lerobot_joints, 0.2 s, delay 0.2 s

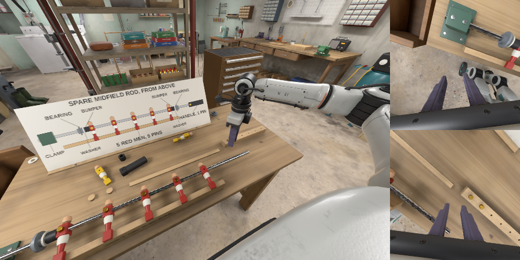R joints 87 66 -90 100 -90 89 2, 443 -361 920, -4 0 -100, 54 -84 -2, 30. L joints 105 104 -98 130 -83 102 55, 239 418 965, -12 -5 -99, 47 -88 -1, 42. Torso joints 376. Base. Head -25 42. Camera 146 -35 1352, 67 -31 -67, -42 -91 0
{"right_j1.pos": 86.6, "right_j2.pos": 65.6, "right_j3.pos": -89.8, "right_j4.pos": 100.2, "right_j5.pos": -90.5, "right_j6.pos": 89.4, "right_j7.pos": 1.6, "right_grip.pos": 23, "left_j1.pos": 104.9, "left_j2.pos": 104.4, "left_j3.pos": -98.0, "left_j4.pos": 130.5, "left_j5.pos": -82.6, "left_j6.pos": 102.0, "left_j7.pos": 55.3, "left_grip.pos": 33, "t1.pos": 376.4, "forward.pos": 0.0, "left.pos": 0.0, "turn_left.pos": 0.0, "pan.pos": -24.9, "tilt.pos": 41.9}

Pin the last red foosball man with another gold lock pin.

{"right_j1.pos": 85.2, "right_j2.pos": 64.9, "right_j3.pos": -89.0, "right_j4.pos": 87.2, "right_j5.pos": -92.0, "right_j6.pos": 86.4, "right_j7.pos": -21.4, "right_grip.pos": 23, "left_j1.pos": 104.9, "left_j2.pos": 104.4, "left_j3.pos": -98.0, "left_j4.pos": 130.5, "left_j5.pos": -82.6, "left_j6.pos": 102.0, "left_j7.pos": 55.3, "left_grip.pos": 33, "t1.pos": 376.3, "forward.pos": 0.0, "left.pos": 0.0, "turn_left.pos": 0.0, "pan.pos": -24.9, "tilt.pos": 41.9}
